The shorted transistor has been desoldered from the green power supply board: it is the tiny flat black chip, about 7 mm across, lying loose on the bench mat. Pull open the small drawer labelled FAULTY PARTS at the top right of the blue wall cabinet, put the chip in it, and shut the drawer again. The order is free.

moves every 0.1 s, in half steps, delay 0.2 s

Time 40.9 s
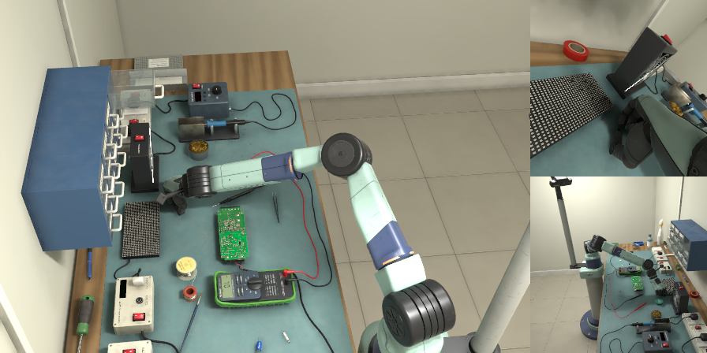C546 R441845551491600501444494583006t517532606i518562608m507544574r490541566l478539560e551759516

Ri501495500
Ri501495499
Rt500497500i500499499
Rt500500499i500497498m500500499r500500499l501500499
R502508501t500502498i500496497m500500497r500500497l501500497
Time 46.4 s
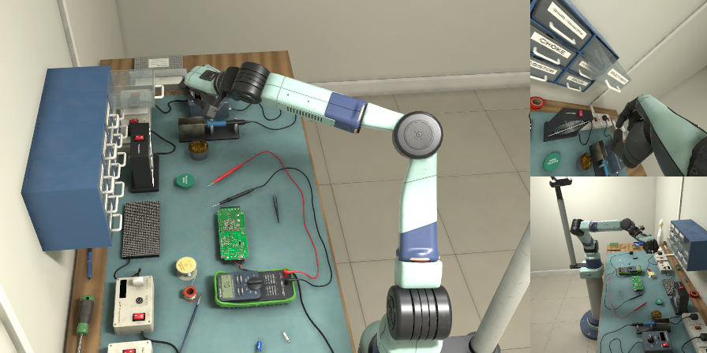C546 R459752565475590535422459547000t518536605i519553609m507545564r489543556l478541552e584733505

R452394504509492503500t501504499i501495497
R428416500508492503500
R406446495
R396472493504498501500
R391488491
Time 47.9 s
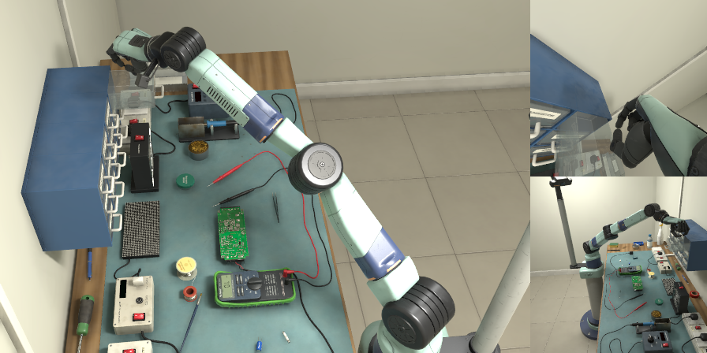C546 R419736564470586541420454537000t518536606i520553609m507545564r489543556l478541552e535747497

R500552500
R500538500
R502522501
R501512498
hold
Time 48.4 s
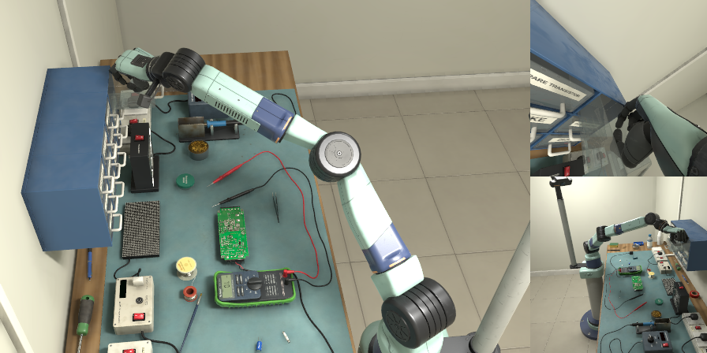C546 R419747564469586541420454537000t518536606i520553609m507545564r489543556l478541552e543747503

hold
hold
Rt501503498i500496497
Rt500501499i500499499
Rt500499500i500501500
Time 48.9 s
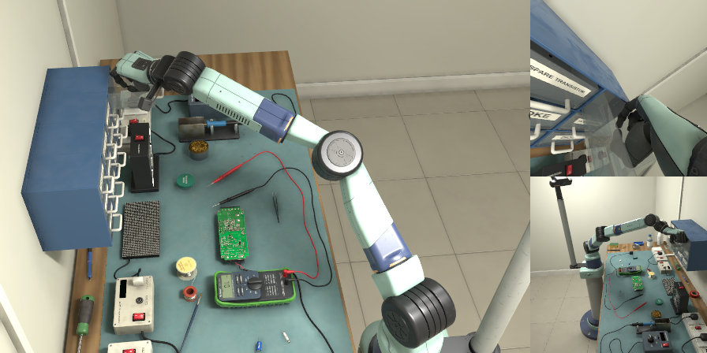C546 R419748564469586541420454537000t518536606i520553609m507545564r489543556l478541552e543747503

Rt500497500i500503500
Rt500494502i500506501
Rt500498500i499508500m500499504r500499504l501498502
Rm500499507l501498503
Ri499502499m500499507l501497504
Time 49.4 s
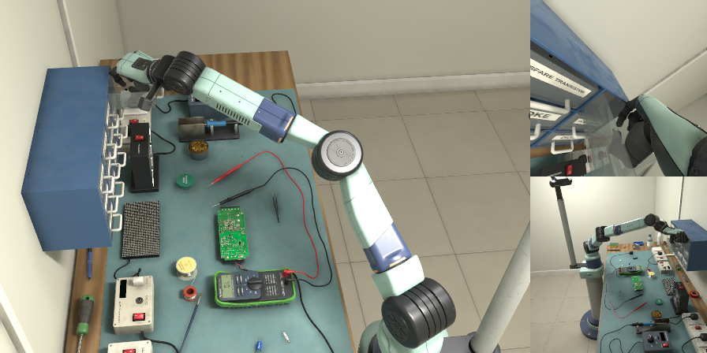C546 R419748564469586541420454537005t518531607i520559609m507545565r490542557l478541552e543747503

R500498500i499500499m499500506r501498504l500499505
R500484500
R500468500r500499505
R500454500m500500501r500500502l501500501
R500450500r500500502l501500501
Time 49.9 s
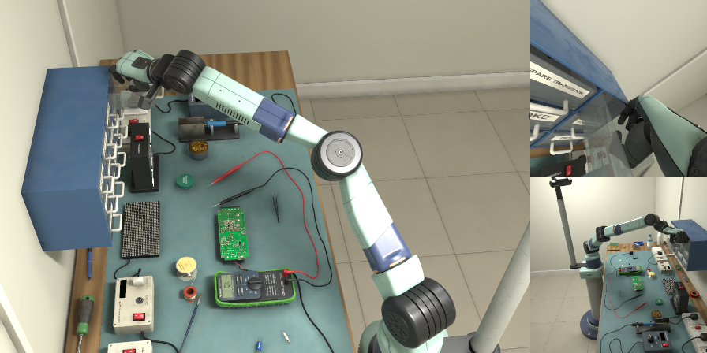C546 R419745564469586541420454537005t518533606i518561608m506544573r490540565l478539558e542747502

R500452500r500500501
R500460500
R500474500
hold
hold
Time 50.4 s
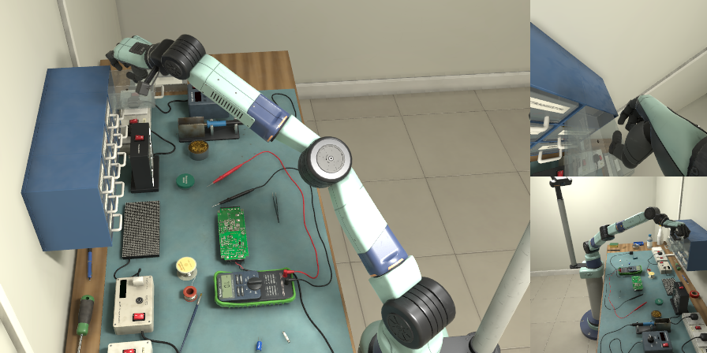C546 R419736564469586541420454537005t518533606i518561608m506544574r490540566l479539559e535747497

hold
R508482501500496500500
R523464500497492501500
R551464499494484506500
R577480499490476509500
R603494502486470510500
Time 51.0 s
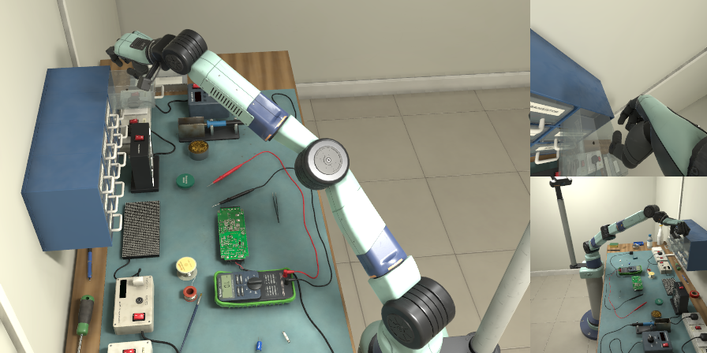C546 R421732564468586539419454535005t518533606i518561608m506544574r490540566l479539559e537745498

R614498495483464511500
R622502496481462512500
R625508495481462512500
R605526496483468511500
R573554498488476509500
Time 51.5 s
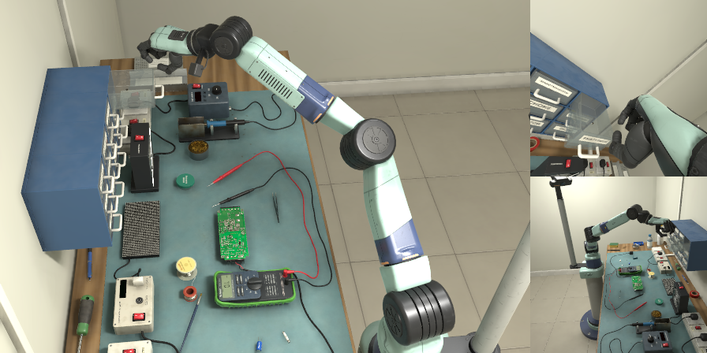C546 R443731563454586521416450521005t518533606i518561608m506544574r490540566l479539559e570746514

R539580499
R515592499
R503594497
R498596499498498499500
R488580498
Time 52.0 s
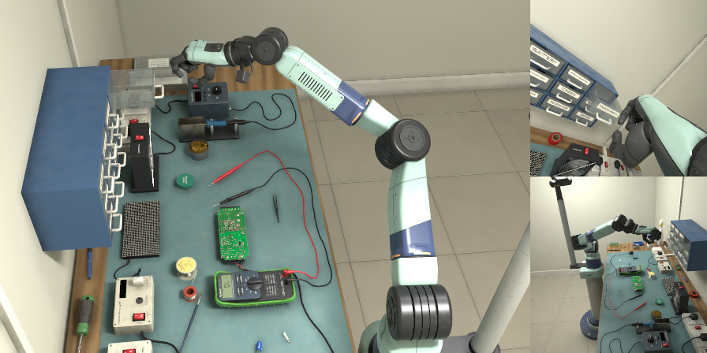C546 R455745562448585510416447513005t518533606i518561608m506544574r490540566l479539559e586756522

R473558497
R461532495
R455514495
R443504495
R429500492
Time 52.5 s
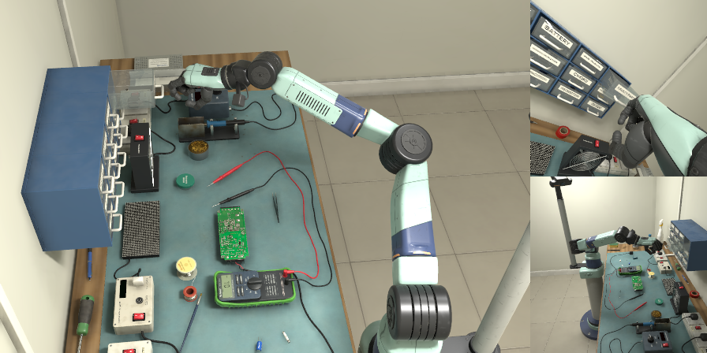C546 R450758561448585509416447513005t518533606i518561608m506544574r490540566l479539559e584761524

R415500489
R408500489
R412500491
R425500491
R445500494
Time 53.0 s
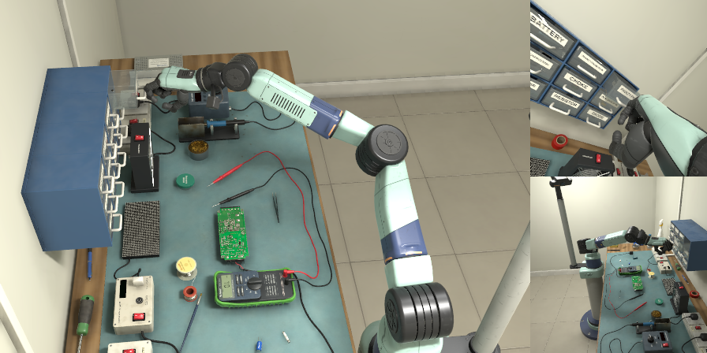C546 R433759559448585508416447513005t518533606i518561608m506544574r490540566l479539559e566761522

R463500496
R475500498
R480502497
R485500499
hold
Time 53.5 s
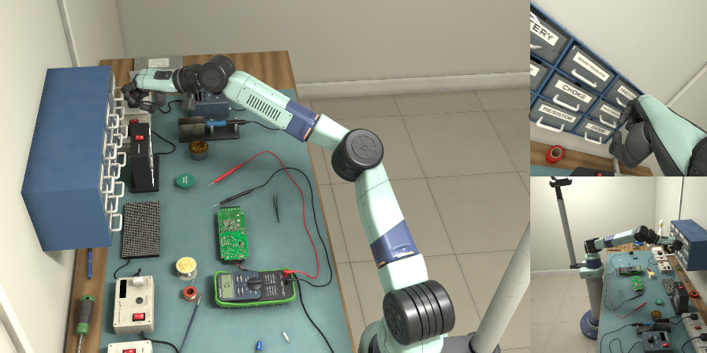C546 R423759558448585508416447513005t518533606i518561608m506544574r490540566l479539559e556762519

hold
R498502499
hold
Ri499502501
Ri499503501
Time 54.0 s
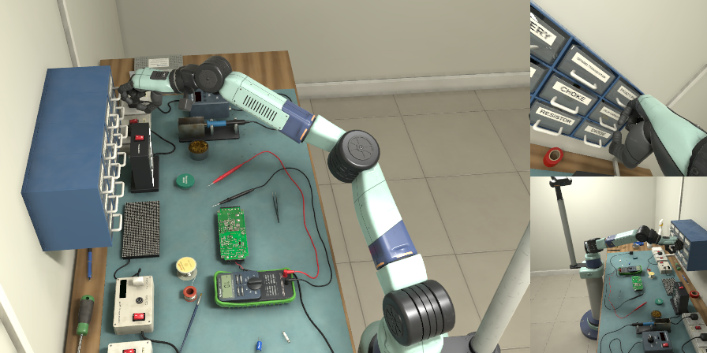C546 R422759558447585509416447513004t518533606i518559607m506544574r490540566l479539559e556762519

hold
Ri499503501
hold
hold
R518500502t499489500i498515501
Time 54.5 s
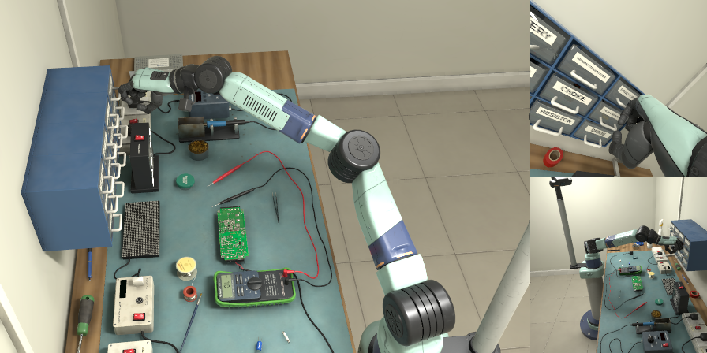C546 R422759558447584509416446513004t518533606i518560607m506544574r490540566l479539559e556762519

R543498504t497481505i496530506
R573486504t498480513i496540514e576492520
R592476503t498474517i499534512
R603468502t500473511i501517507
R602466500t502479504
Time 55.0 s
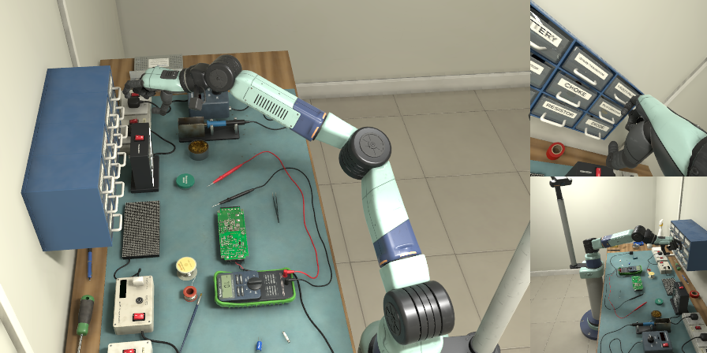C546 R432757559447585509416447513049t516509620i514603622m506544574r490540566l479539559e567761522

R583472499t500490499
R559480500t499496499
R532488499
R515494499
hold
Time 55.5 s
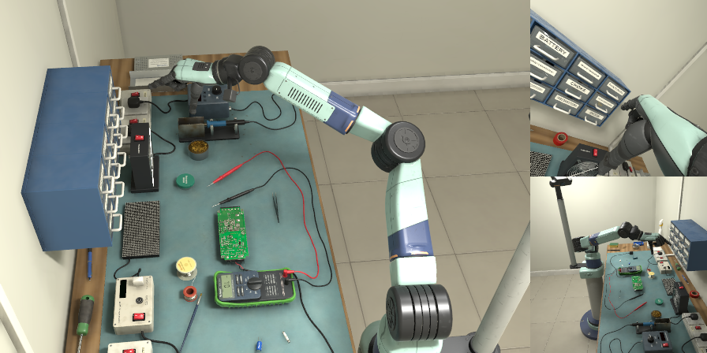C546 R449751559448585509416447513072t515488623i515606623m506544574r490540566l479539559e583757522

hold
hold
hold
hold
hold
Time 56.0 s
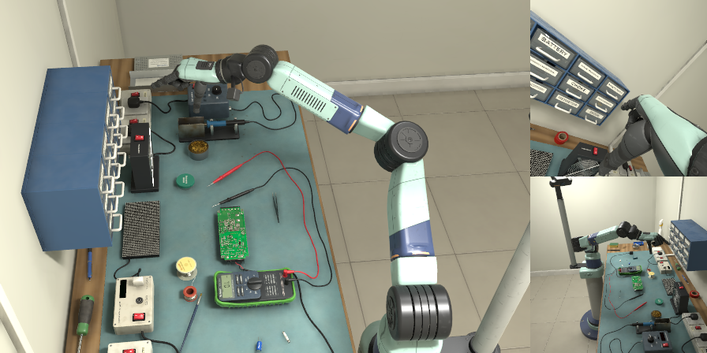C546 R449751558448585509416447513073t515488623i515606623m506544574r490540566l479539559e583757522

hold
hold
hold
hold
hold
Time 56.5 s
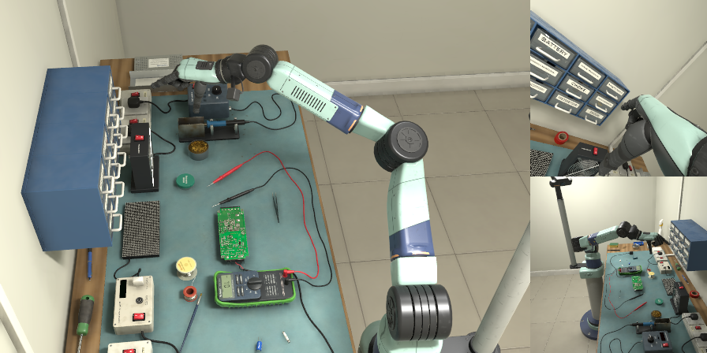C546 R449751558448585509416447513073t515488623i515606623m506544574r490540566l479539559e583757522

done
